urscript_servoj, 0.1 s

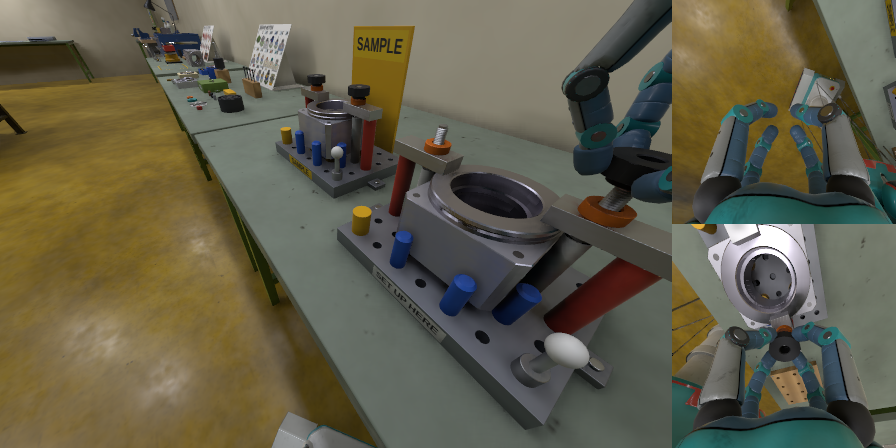R joints 83 42 -65 126 93 -95 -158, 318 -102 977, 0 0 -100, -20 -98 0, 27, tips 0 -20 122, 21 0 122, 0 21 122, -20 0 122. L joints 68 111 -46 120 -64 98 4, 313 444 1110, 1 0 -100, 88 -47 0, 24, tips 0 19 123, 19 0 123, 0 -19 123, -19 0 124. Torso joints 433. Base. Camera 156 26 1033, 71 23 -66, 31 -95 0
servoj([1.4424, 0.7389, -1.1421, 2.2014, 1.6168, -1.6524, -2.7654]) # right
rq_move(201) # right
set_thumb([0.000, -0.020, 0.122]) # right
set_index([0.021, 0.000, 0.122]) # right
set_middle([0.000, 0.021, 0.122]) # right
set_ring([-0.020, 0.000, 0.122]) # right
servoj([1.1782, 1.9308, -0.8025, 2.0888, -1.1100, 1.7028, 0.0737]) # left
rq_move(206) # left
set_thumb([0.000, 0.019, 0.123]) # left
set_index([0.019, 0.000, 0.123]) # left
set_middle([0.000, -0.019, 0.123]) # left
set_ring([-0.019, 0.000, 0.124]) # left
set_torso([0.433])
set_base([0.000, 0.000, 0.0000])

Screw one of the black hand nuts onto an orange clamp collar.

servoj([1.4312, 0.7358, -1.1531, 2.2011, 1.5977, -1.6457, -2.7667]) # right
rq_move(230) # right
set_thumb([0.000, 0.002, 0.110]) # right
set_index([-0.008, 0.000, 0.105]) # right
set_middle([0.000, -0.010, 0.103]) # right
set_ring([0.009, 0.000, 0.104]) # right
servoj([1.1781, 1.9296, -0.8026, 2.0870, -1.1107, 1.7036, 0.0731]) # left
rq_move(205) # left
set_ring([-0.019, 0.000, 0.123]) # left
set_base([0.000, 0.000, 0.0004])
